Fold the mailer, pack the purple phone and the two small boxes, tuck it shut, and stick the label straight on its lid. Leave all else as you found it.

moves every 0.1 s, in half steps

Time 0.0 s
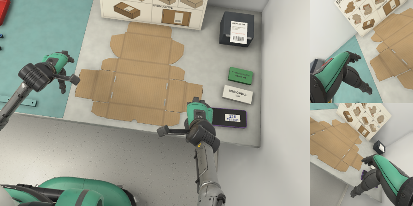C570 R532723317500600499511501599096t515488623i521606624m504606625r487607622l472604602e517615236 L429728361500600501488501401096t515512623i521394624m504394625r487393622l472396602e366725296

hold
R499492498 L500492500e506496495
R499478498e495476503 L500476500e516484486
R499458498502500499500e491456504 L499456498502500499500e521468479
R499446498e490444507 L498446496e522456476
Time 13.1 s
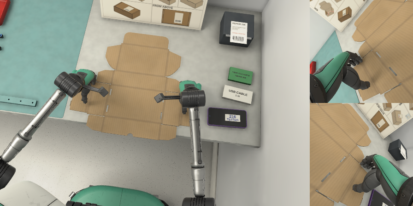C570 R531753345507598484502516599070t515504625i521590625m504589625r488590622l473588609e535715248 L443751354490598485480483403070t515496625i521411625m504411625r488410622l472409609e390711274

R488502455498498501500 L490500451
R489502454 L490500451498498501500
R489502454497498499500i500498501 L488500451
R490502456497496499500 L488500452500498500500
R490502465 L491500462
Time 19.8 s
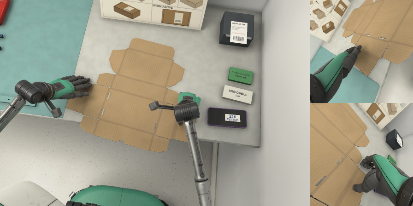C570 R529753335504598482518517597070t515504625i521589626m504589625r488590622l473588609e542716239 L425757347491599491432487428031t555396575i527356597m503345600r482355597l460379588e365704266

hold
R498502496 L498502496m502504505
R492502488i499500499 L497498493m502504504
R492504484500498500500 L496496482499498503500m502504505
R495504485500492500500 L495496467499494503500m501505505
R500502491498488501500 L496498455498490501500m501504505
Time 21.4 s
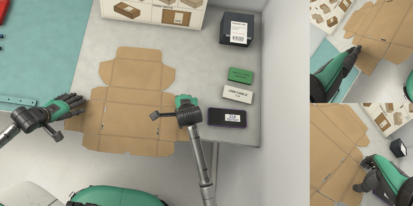C570 R527750332507598484499516599069t515504625i521588626m504589625r488590622l473588609e546715236 L424753328493599490444488418028t555396575i527356597m505349604r482355597l460379588e355702252

R422466486511494504500i500501500 L498472576516516483500m500498498
R398492471512494506500 L497500579521520479500
R391500465513494505500 L496510581525522477500m500498498
R392500467513494505500e469516473 L496510581525522477500
R392502467513494505500e468514475 L497510583525522477500
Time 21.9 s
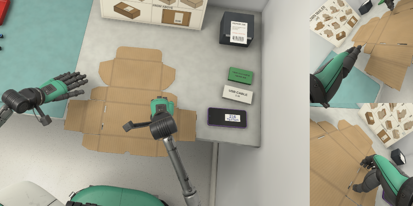C570 R503745327504600495494505600070t515504625i521589626m504589625r488590622l473589609e539719231 L425751348510599507431511428030t555396575i527356597m505347602r482355597l460379588e357702258

R392502467513494505500 L497512583525522477500
R392502467514494507500 L497514583525522477500
R393502466514494507500 L498510565520518482500l500501500
R393502466513494505500 L498504534
R415500474511494504500 L500500509505502497500
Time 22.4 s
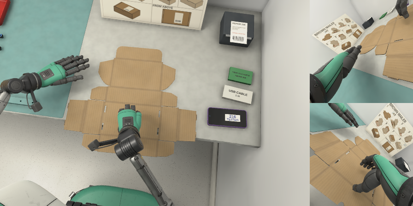C570 R479746320500600506490494599070t515504625i521589626m504589625r488590622l473589609e529723226 L425753365527594519425533443030t555396575i527356597m505347602r482355597l461381589e366704266

R455498484 Ll499496495
hold
L502500499
R501502502500500500500
hold
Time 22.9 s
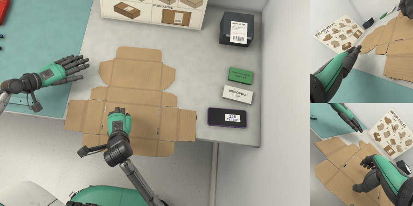C570 R470745318499599510488490599070t515504625i521589626m504589625r488590622l473589609e526723225 L425753366527594521425534443030t555396575i527356597m505347602r482355597l460380589e366704266

hold
R490520489512504501500 L500522518505508491500
R482540480521506501500 L503548534510516484500
R482546480521506501500 L511570537513516481500
R491530491516502501500 L516572525511510486500
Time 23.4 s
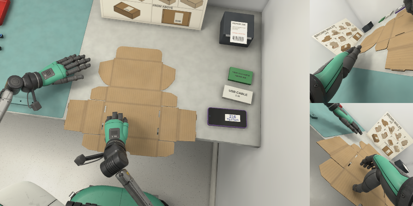C570 R467751315499598520491480598070t515504625i521589626m504589625r488590622l473589609e526723218 L426761371537590523424543451030t555396575i527356597m505347602r482355597l460380589e376707271

R500524496512500503500 L513552514506506493500
R501522497510500502500 L509522505
R501514497507500501500 L521502499
L541502494
L555504494
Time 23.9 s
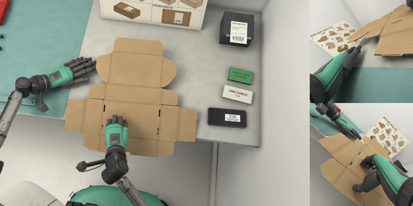C570 R467755315498596527491472596070t515504625i521589626m504589625r488590622l473589609e527723214 L431768372541588524424547455030t555396575i527356597m505347602r482355597l460380589e384708275

R500500500498500501500t500505500i500498500m500499500 L554502497
R499498503488498499500t500500499i500501500m500501500 L534502497
R497494504479498497500i500501500 L515500499
R495492503472498498500e489504543
R495492503472498498500t500499500e499502554 Li500499499
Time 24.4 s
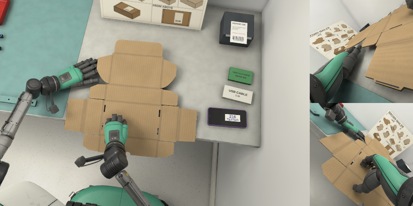C570 R467754315499599516490484598070t515504624i521589626m504590625r488590622l473589609e526723219 L439768372540588524424547454029t555396575i527357597m505347602r482355597l460380589e386710275

R496492502472496498500m500499500e508498563
R496496502472496498500e509494562 L500496500502500499500i500499498
R497508499481498498500 L502486499506502490500i500501500
R499520498 L507474497511504481500i500499499
R498524496m501499501 L512464492513508476500i500500499
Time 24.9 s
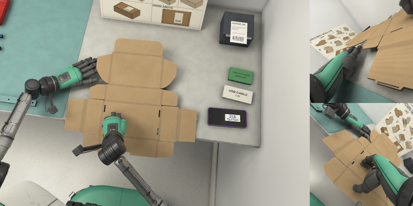C570 R466753315500600500488500599070t515504624i521589626m503590625r488590622l473589609e527722230 L440766372544586526426551456029t555396575i526357597m505347602r482355597l460380588e387711274

R500524496 L512452488515512475500
Ri500501500 L505442482508522485500i501500499
Rm502500502 L497438475502532495500i502500500
L491438467497538504500
L491444458494540507500
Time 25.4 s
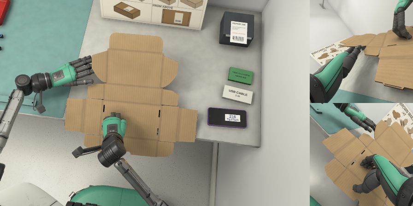C570 R466753315500600503488497599068t515504624i521587625m504587624r487589621l473589609e527723229 L441752365559578520426562475028t555396575i525359599m505347602r482355597l460380588e383709274

Ri500503500m502503502 L491452449494540510500i503499499e460476510
Ri500504500m502504502 L492462442492538511500
Ri501505500m501506502r500502501 L491474434488534512500
Ri501507500r500505501 L490486427483528515500i504498498
Ri501508499m501511501r500507501 L487500422478520519500i505498498
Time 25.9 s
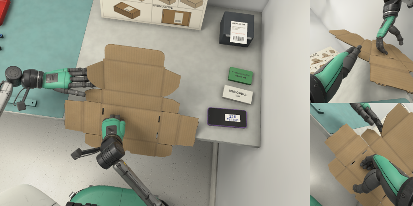C570 R466752314501600503488497599064t515504624i521585626m505582625r488584621l473589609e527723229 L439743350554584499416554493029t555396575i524358598m505347602r482355597l460380588e374705273

Ri500509499m500513501r499509501 L487510422475514521500i507498498
Ri500510499m500515501r499511501 L489514439475510518500i502499499
Ri500510500m500516501r499512501 L493518457476508514500i498500500m504501502
Ri500511499m500517500r499513501 L495524467477508513500m507504506
Rm500518500r499514500 L497526470480508514500m510505508
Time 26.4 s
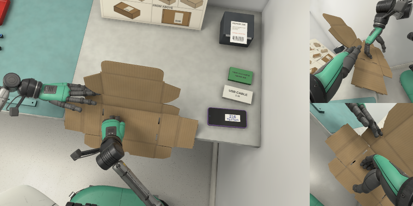C570 R465753313501600502488498599066t515504624i521586625m505584625r487585622l473589609e527723228 L435744333541588475409540489034t555396575i528356596m494339590r482355597l460379588e367704268

Ri501511499m500518500r500515500 L499522479486508513500m511508512
Ri501511499m500518500r500515499 L504514494495506509500m512509512
Ri501511499m500518500r500515499 L506502517509504500500m510508510
Ri501511499m499518500r500514499 L509492533518500491500m511508509
Rm499519500 L510486544523498487500m510507508
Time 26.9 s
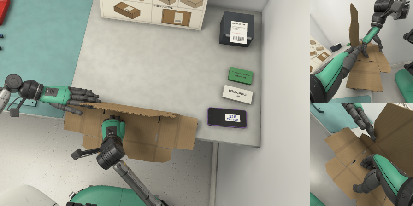C570 R465753313500600501488499599069t515504624i521589625m505587625r488589622l473590609e527723228 L435746332539588474408538490029t555396575i527357597m504348603r482355597l460379588e367704268

Rr500514499 L511488546523498487500i499500500m509506506
Rm499519500 L510490553523498487500m507503503e514500516
L510494557520496486500m505501500l500498497
L509496560517496485500m504498497
Ri501510500m499519501 L509500562517494485500m503497496
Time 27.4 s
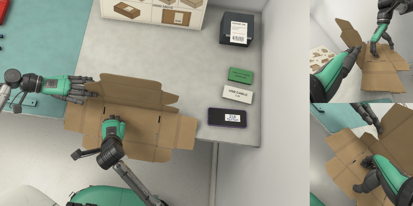C570 R465753313500600501488499599070t515504624i521590625m504588625r488592622l473590609e527723228 L437743344549586490413549494026t555396575i527357597m509353609r482355597l461379588e371705272

Rr499511498 L512508572517484485500
Rr499503499 L512518581515472484500m502496496
Ri501506499r500491501 L510528582513464485500m501495496
R504518505i500494500r500489501 L510532577512460488500m501495496
R503506501i499491501m499509501r500491501 L509534566509462491500m500498497
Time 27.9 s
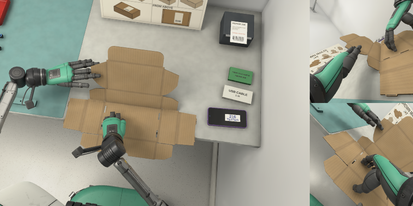C570 R466754315500600501488499599080t515504624i522599625m504600625r487596621l473590609e527723229 L440746360558581509421559484029t555396575i528357597m509348604r482355597l461379588e381707275

R510494502m499505501 L508534554506466493500m499498497
R537480509i499496500m499499501 L503524534503478496500i496500500m499498497
R569470514m500492501 Lm498497495
R593474514m501487500 Lm498496495
R601488512m501489499 L502498499m498496494
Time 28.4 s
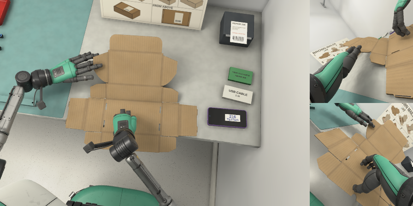C570 R475750316500600499488501599075t515504624i521589626m503599626r487590622l473590609e534721229 L442752370559578522427563472028t555396575i527356596m506349605r482355597l461379588e385709275

R604498515500502500500m500493499e567478484 Lm499496494
R603500516e567476484 Li498501501m500496494
R603500516 Lm501496493
R602500514500502500500 Li498501502m501496493
R602500514502502499500 Li499501502m501496492
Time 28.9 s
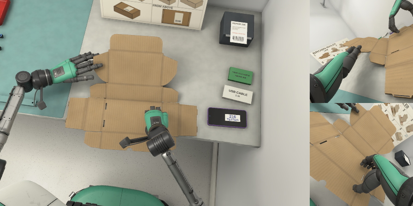C570 R501749320500600499489501599070t515504624i521589625m504590625r487590622l473590609e549715224 L442752370558578523427563472029t555396575i526356595m504348604r482355597l461379588e385709275

R602500514502502499500 Lm501495491
R602500514 Li499502502m502494490
R600502515500502500500 Li497503504m503493490
R591514514 Li496504506m504493488
R578526511502502499500 Li496505507m504496495
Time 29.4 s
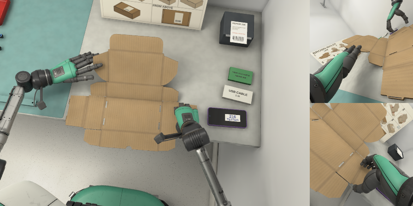C570 R528750323500600499490501600070t515504624i521589625m504590625r487590622l473590609e561708220 L442752370559578523427563472033t555396575i529351590m502346598r482355597l461379588e385709275

R547528506 Li495507509m505497496
R519524502 Li495508510m506497497
R503520501500500500500 Li494507509
R499522498 Li494507509m507492490
R498522496 Li493508509m508495495
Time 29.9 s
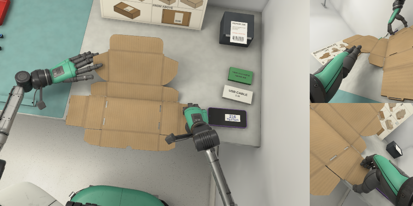C570 R534754325500600501491499600070t515504624i521588625m504589625r487590622l472590609e562707219 L442751369559578522428563472031t555396575i529354594m501347601r482355597l461379588e385709275

R498522496i501501500 Li493508508m508493492
L501506502i493507508m509495494
Ri501502500 Li492508508m509498496
Rm500502501 Li492509509m510500499
Rt500501501 L487506500i492510509
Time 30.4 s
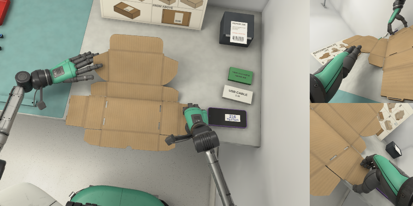C570 R534755325500600503491497600070t515504624i521588625m504588624r487590622l472590609e562707218 L442751369559578523428563472031t555396575i529355595m502344598r482355597l461379588e385709275

Rm500502502 L462506498i491509509m510499498l500501500
Rm500502502 L439504498i491509509m510498498
Rt500502500 L428500498i489508508m509498498
R503512496 L442502503500496500500i489508508m507499499l499496495
R504494498m498498502 L468512511499494498500i488508508m506498497
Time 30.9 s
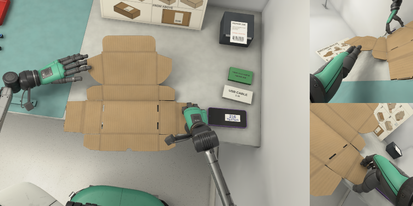C570 R534755325500600503490497599072t515504625i522590625m505593625r487590622l472590609e562707219 L430752368558578523427562472028t555396575i528358597m507348604r482355597l461381590e380708274

R504488509t500501500i500499500m498497502 L496518515500492496500i489508508
R508492527496500500500m498496501 L510518517501492497500i497502503m500497497
R508502531t500499500m500498499 L510512513502494499500i501498499m498500500
R504514518 L505506506500496500500i504494494m497500500
R499516498 Li506494494m495501501
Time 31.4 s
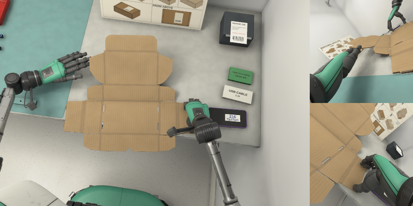C570 R535754329500600500490500600069t515505625i522590625m504588626r487590622l472590609e561707224 L431755372558577526429563469027t555396575i521362603m509346601r482355597l461380588e384708276

R498512481m500502500 Li505495495m496501501
R496512473m500502500 Li504498497
R496512469498502501500m501501500 Li502499498
R498516472t501496500 Li501500499
R498524481
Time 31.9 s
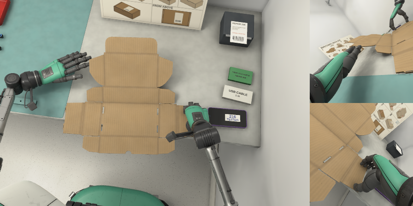C570 R535754325500600500491500600067t514508624i522589625m504591625r487590622l472590609e562707220 L430755372558578526429563468029t555396575i527357596m505347602r482355597l461379588e384708276

R499528489t502494500
Rt502492500m500499500
Rt503491500m500499500
Rt503491500
Rt503490499m500499500
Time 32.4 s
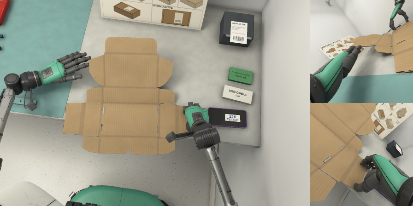C570 R535754325500600500491500600066t514508624i522589625m504590625r487590622l472590609e562707220 L430755372558577526429563468029t555396575i527357596m505347602r482355597l461379588e384708276

Rt503489499
Ri499500500
Rt504489500m499499501 L501498502
Rt504488500 L502498504
hold
Rt504489499
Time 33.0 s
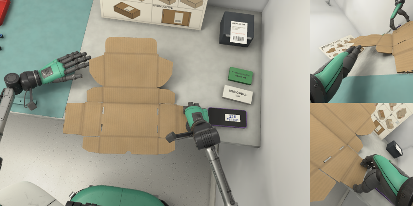C570 R535754325500600500491500600074t516501624i520590625m504590624r487590622l472590609e562707220 L430755372558577526429563468029t555396575i527357597m505347602r482355597l461379588e384708276

Rt501497500m500498502 Li500499500
Rt499503501 Li500499500
R499520494t498507501i501498501 Li500500501
R501504497t498508500 L501504502500498500500
R500488504491500500500t497509500m500496502 L498508501i500500499
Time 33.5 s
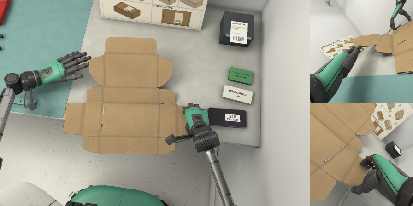C570 R535754325500600502491498600076t516500624i521590626m504591625r487590622l472590609e562707218 L430755372558577526430563468030t555396575i527356597m505347602r482355597l461379588e384708276

R501484526487496495500t498508500 L498510501499496503500i500501500
R501484548482494491500t499502500 L496510502
R500488562479492488500t500499500i500500499m500501499 L496510500499496503500i500501500
R500492560479492488500m500502499 L496508500500496500500i500501500
R498502538485494492500 L496508500500496500500i500497495
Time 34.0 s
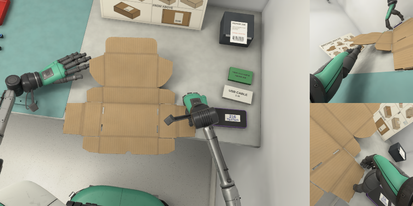C570 R535752334506599490487511599068t514505624i521588625m504588626r487590622l472590609e559707236 L430757372556578527430562465027t555396575i526361602m505347602r482355597l461379588e384709275

R499514512i500501500 L496508500500496500500
R501516488 L496508497499496503500e494498496
R499506479 L496508497499496503500e491500495
R497504470500504500500 L496508500499496503500
R496504469500508500500 L497512499
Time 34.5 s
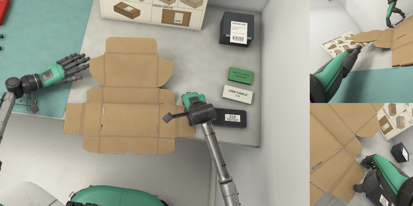C570 R535753334509599486486515598070t514505624i521591625m504589626r487590622l472590609e559707237 L428760372554579529430561462028t555396575i526359601m505347602r482355597l461379588e383709274

R499504470500510500500 L498506501500498500500
R498502472500508500500i500497501 Li500501500
R499492483 Li500497496
R498484492
R497488488506500504500
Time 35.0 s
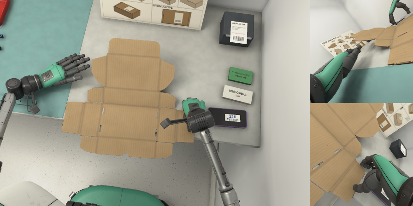C570 R534752329508599486491515598069t514505624i521589626m504589626r487590622l472590609e560707232 L428761372553579530431561462027t555396575i526361602m505347602r482355597l461379588e383709274

R494500474515500508500i500500499
R493510461521500512500i500501499 Li501497496
R493510461521498512500i500501500
R494516474512498507500 Li500501500
R498520490 Li500497496
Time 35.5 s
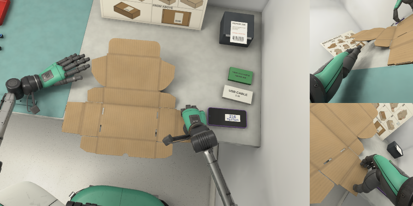C570 R532753322500600500490500600069t514505624i521589626m504589626r487590622l472590609e563706218 L428760372553579530431561462028t555396575i526360602m505347602r482355597l461379588e383709274

R498524501
R497526499
R498528496498500501500
Rt501502501m501503501 L503500501i500501500
Rt502502501i500502500m501504501 Li501497496
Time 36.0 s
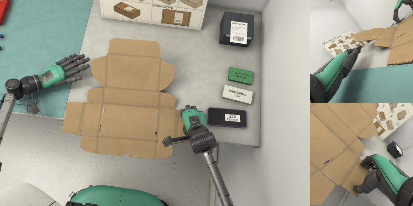C570 R532754323500600501491499600070t514503624i521588626m503587625r487590622l472590609e562707218 L428760372554579530431561462028t555396575i526360601m505347602r482355597l461379588e383709274

hold
hold
Rt502503501m501505501
Rt503503501 Li500497496
Ri501503499m501505500 L500502504i500501500
Rm501506500 Li500497496
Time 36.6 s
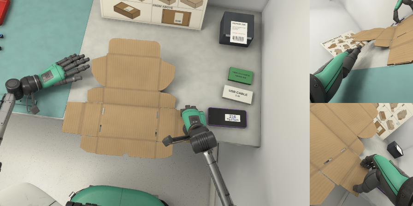C570 R532754323500600501490500600070t514503624i521589625m504588625r487590622l472590609e563707218 L428760372553579530431561462028t555396575i526360601m505347602r482355597l461379588e383709274

L502502504
R500528496t503504500i500499500m500505501
Rt504504500
Li500501500
Ri499499501m500505502 L512502503i500497496
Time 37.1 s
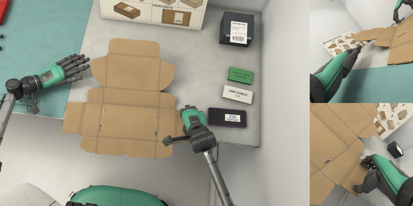C570 R532754323500600500490500600071t514503624i522590625m504589624r487590622l472590609e563706218 L428760372553579530431561462028t555396575i526360601m505347602r482355597l461379588e383709274

Ri499499501 L534502502498498501500
Rt504505501 L552502502l500501500
Rt505505501i499499500 L555500500
L545482496502506499500i500501500
Rt505505501i500499500 L527456483503518496500i501497497l499496495
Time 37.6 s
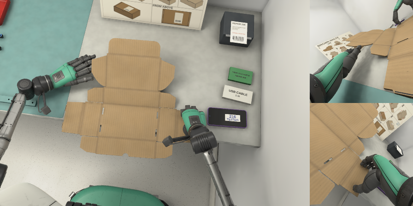C570 R532754323500600501490499600071t514503624i520589626m505589625r487590622l472590609e563706218 L439758371554579529430561463027t555396575i526361602m505347602r482355597l461382591e386711273

Rm499506501 L509438472503530496500
Rt505506501 L498436463500536500500
L494446459497536504500i500498496
L493458452494532507500i500498497
L495470447493532508500i501498496
